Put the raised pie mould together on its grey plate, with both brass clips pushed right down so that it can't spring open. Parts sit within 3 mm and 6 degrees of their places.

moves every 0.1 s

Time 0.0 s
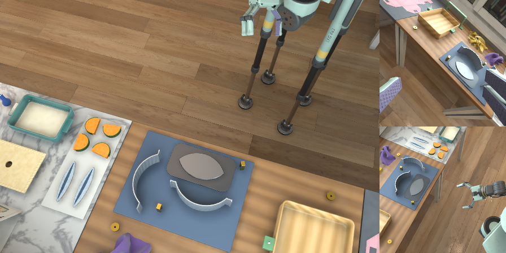C563 R558716442503563422415461465120e534732558

hold
Re495504496
Re488509489
Re485510484
R499501498500500500460e486509484
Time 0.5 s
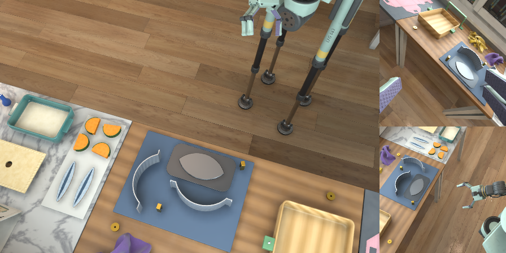C563 R558716442503563422415461465119e530735554

R498504490500502499460e491499487
R496508480501505499460e493489490
R494512470502508498460e494477488
R491515463502510497460e496469487
R490517458502513497460e497460483
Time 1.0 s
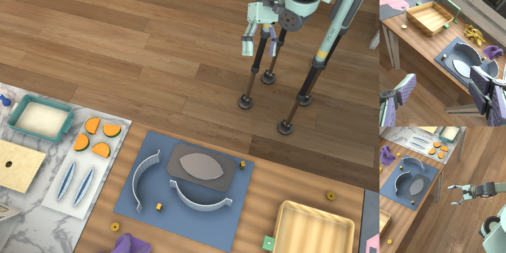C563 R554722427495565424409465476080e526728547

R489518454501517496460
R489518452501519496465
R489519453501520496500e494454457
R489519454500521495500e484473441
R488519452499523495500e479487429
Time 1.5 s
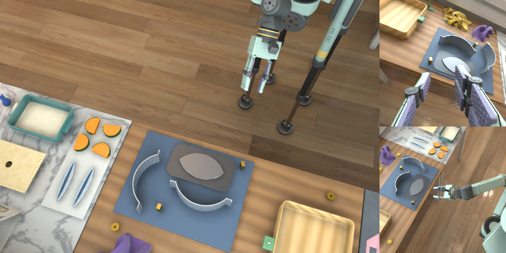C563 R548732402475568432404474509040e522705526

R488519451498524496500e480498421
R488518452497525497500e483508418
R488518452496525497500e488517417
R489519452495525497500e498514423
R490520453495525498500e508504431
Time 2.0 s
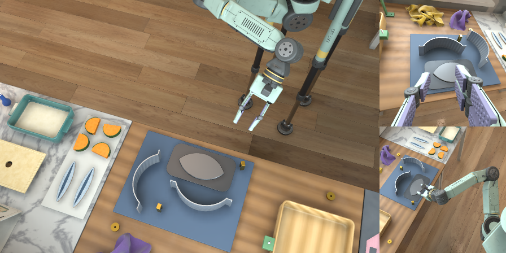C563 R541742376451567445416482552040e515709484

R489519454494524499500
R489518453493523500500
R489518453493521500500
R489519453492520501500
R488519453492519501500
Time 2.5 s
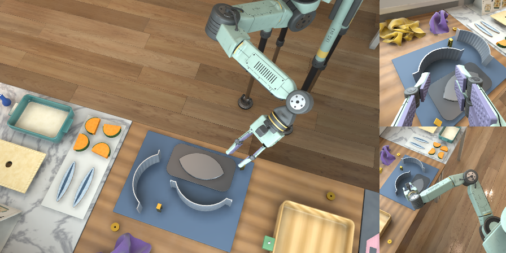C563 R535752350432562461444491582040e525712452

R489519454493517501500
R490518455493515501500e530514456
R492516461494512502500e528512465
R492513467495508502500
R494511474496506501500
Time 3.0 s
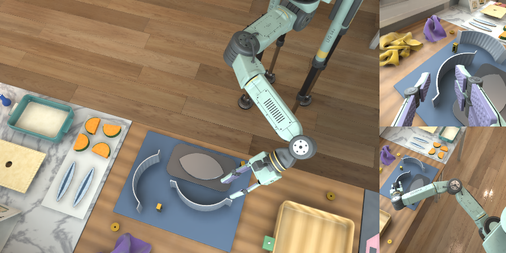C563 R530760329423557472465498594040e539719430

R495508480497504501500
R497504490
R498502497
hold
R500500500500500500500
hold
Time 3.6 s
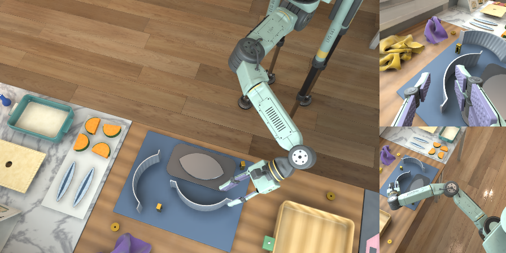C563 R529762325422556473467500594040e543722426

R500501500
R497507499
R494515499
R490523499
R488527499
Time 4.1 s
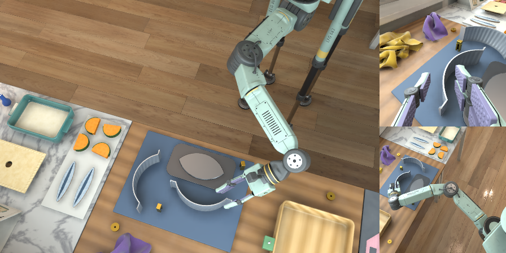C563 R526769325422556473467500595040e543725426

R487529498
R487530497
R489526497
R491521498500500500460
R494515498
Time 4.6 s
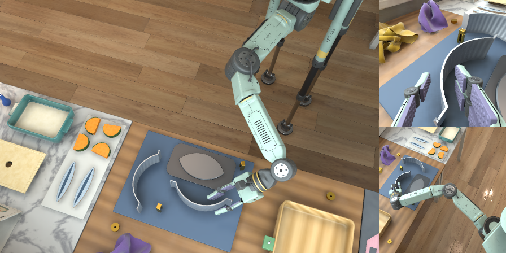C563 R520783324421556473468500595039e541733425

R496511499
R497506499
hold
hold
hold
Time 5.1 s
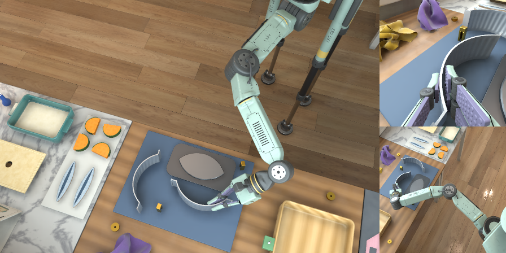C563 R519785323422556473467500595007e541735425

hold
hold
R500489500
R500479500
R500473500
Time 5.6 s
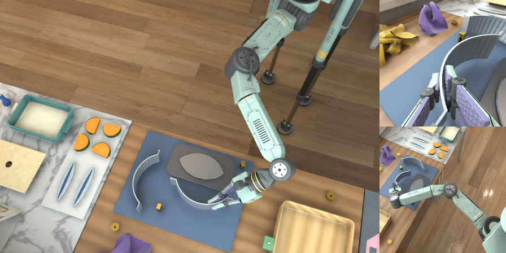C563 R519779323422556473467500594006e541733425

R500475500
R500484500
R500494501
R500499500
hold
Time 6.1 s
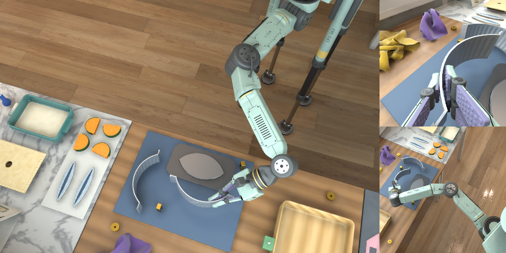C563 R519773323422556473467500595006e541729426

R500499502
R500500512
R500500524
R501500534499499500500
R501501540
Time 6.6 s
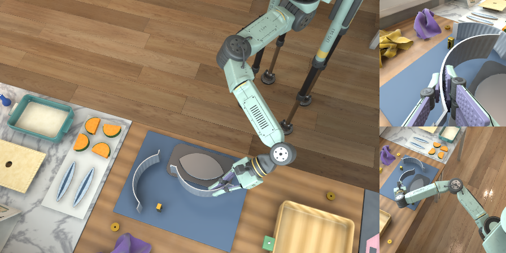C563 R520774335422555471466501594006e534727433

R500504538
R500506533500500500500
R500508524
R500509515
R501508508
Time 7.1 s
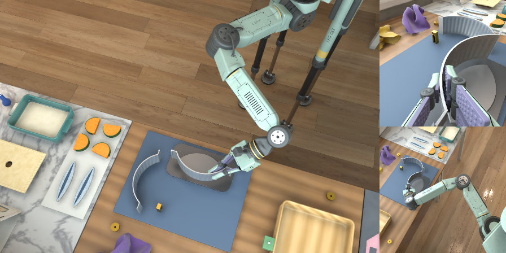C563 R520777348422555471466502594006e525725444

hold
R500500500
hold
R500501500
R500507501
R500512502
